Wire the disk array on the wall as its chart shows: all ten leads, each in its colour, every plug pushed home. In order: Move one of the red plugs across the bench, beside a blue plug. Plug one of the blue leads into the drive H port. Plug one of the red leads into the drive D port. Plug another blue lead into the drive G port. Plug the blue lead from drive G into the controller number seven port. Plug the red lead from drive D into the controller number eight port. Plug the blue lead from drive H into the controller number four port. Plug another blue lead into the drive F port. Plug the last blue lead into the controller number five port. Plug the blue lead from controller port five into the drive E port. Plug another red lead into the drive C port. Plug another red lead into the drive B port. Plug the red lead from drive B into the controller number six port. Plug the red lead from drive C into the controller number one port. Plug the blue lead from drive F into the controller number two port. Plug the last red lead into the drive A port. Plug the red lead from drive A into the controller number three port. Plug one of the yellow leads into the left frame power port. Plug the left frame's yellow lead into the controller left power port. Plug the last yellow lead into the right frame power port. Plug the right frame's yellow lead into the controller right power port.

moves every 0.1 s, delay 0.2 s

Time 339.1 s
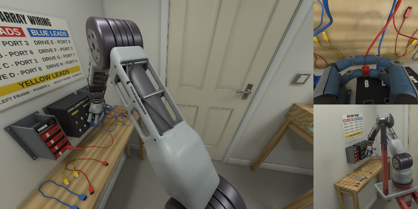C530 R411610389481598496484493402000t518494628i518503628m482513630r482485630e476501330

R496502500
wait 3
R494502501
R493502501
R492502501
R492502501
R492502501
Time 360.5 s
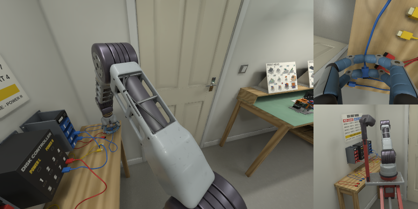C530 R424638398496600506415500447000t519492631i518505630m482512629r482485630e471513339

R502493500500499500500
R505486500500497500500
R509473500500493500500
R513464498499490500500
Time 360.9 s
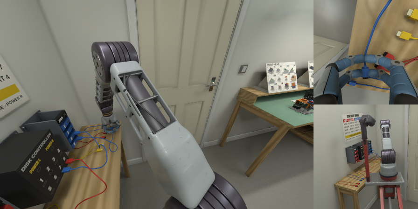C530 R425634398496600506417500444000t519492631i518505630m482512629r482485630e472511338

R518456494499487500500
R522453490499485499500
R524452485500484499500
R525455481499483499500
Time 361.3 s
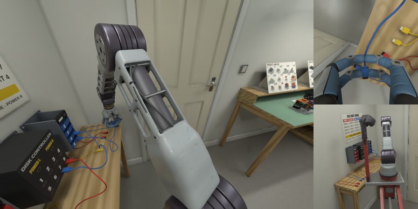C530 R431618396495600505427500432000t519492631i518505630m482512629r482485630e481499332

R525458478499482499500
R524461474499481499500
R520466468499480499500
R517471463499480499500
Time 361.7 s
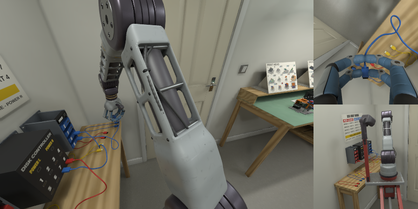C530 R441600387495600503447500415000t519492631i518505630m482512629r482485630e492486320

R513475458499480498500
R510478454499479498500
R504483453499480498500
R498487453499481499500
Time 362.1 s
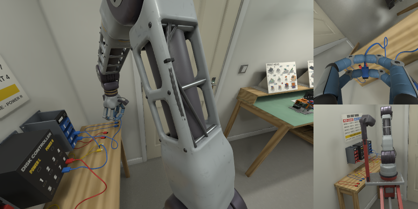C530 R447589370496600501474500404000t519492631i518505630m482512629r482485630e500477306

R490491452499482498500
R484495452499482498500
R479500453498484499500
R477505455498485499500
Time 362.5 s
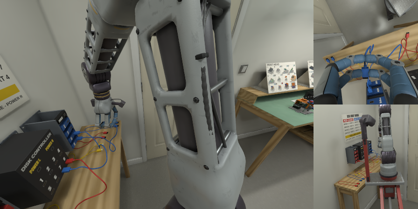C530 R444585350498600500500500400000t519492631i518505630m482512629r482485630e504474294

R473511459498487501500
R471516464498489502500
R470520471497492503500
R470520478497495502500
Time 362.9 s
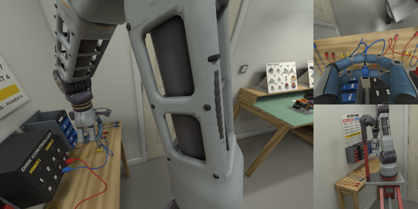C530 R433589333498600498519498402000t519492631i518505630m482512629r482485630e500474291

R473516486
R478511491499499501500
R486507496
R492503498500500501500
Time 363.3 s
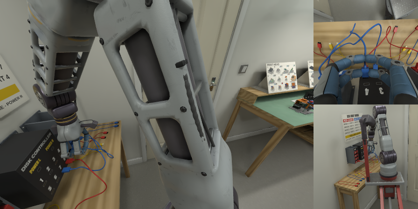C530 R422596326497600495524496403000t519492631i518505630m482512629r482485630e491477293

R497501499
hold
hold
R500500500
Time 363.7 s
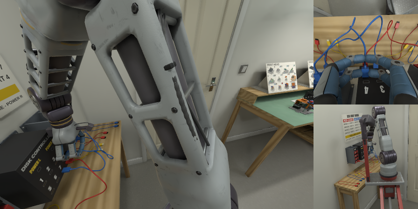C530 R420597325496600495524496403000t519492631i518505630m482512629r482485630e489478293

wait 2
R499500500
R497500499
R495500498
R495500498
R495500498
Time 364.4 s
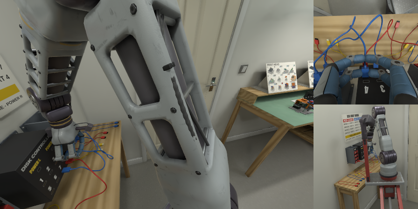C530 R419597325496600495524496403000t519492631i518505630m482512629r482485630e489478293

R496500498
R496500499
R496500499
R496500499
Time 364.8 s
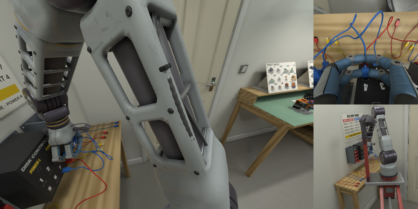C530 R417597324496600495524496403000t519492631i518505630m482513629r482485630e487478293

R495500499
R494500499
R493500498
R493499498
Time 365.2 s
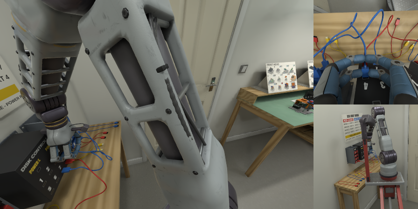C530 R416597324496600495524496403000t519492631i518505630m482513629r482485630e486479293

R492499499
R492499499
hold
R496500499
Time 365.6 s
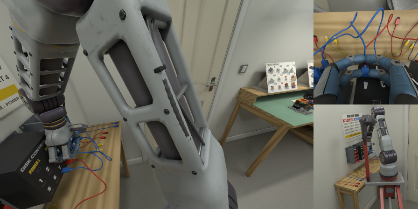C530 R414597323496600495524496403000t519492631i518505630m482512629r482484630e486479293

R497500499
R498500500
hold
hold
R500500500
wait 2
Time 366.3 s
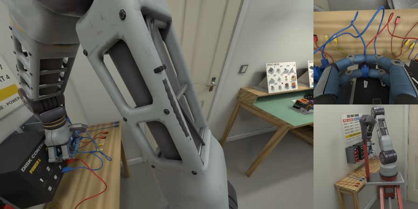C530 R415597324496600495524496403000t519492631i518505630m482512629r482484630e486479293

hold
R500500500
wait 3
Ri500474479m500475483
Rt500511491i500483487m500482489r500520488
Rt500499497i500500496m500496497r500507496
Rt500491500i500512500m500505501r500498501
Rt500490500i500514500m500506501
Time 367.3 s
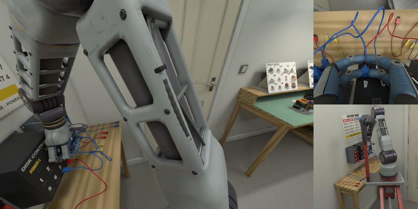C530 R415597324496600495524496403000t519492631i518505631m482512629r482485630e486479293

Ri500512502m500506502r500497501
Ri500505501m500503501r500498500
Rt499500500m500501500r500499500
Ri500499500m500499500
